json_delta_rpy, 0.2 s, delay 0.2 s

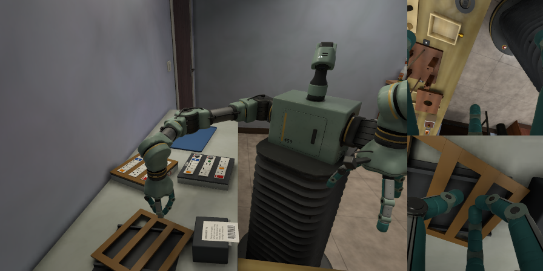R 630 -202 103, 0 -1 -100, -32 95 -1, 12, tips 0 -25 147, 7 5 147, -7 4 147. L 357 282 294, 0 0 -100, 0 -100 0, 142, tips 0 82 147, 71 -41 147, -71 -41 147. Base. Camera 918 315 658, -62 -66 -43, -72 69 -1

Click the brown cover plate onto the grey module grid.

{"base": {"forward": 20.1, "left": 15.8, "turn_left": 0.0}}
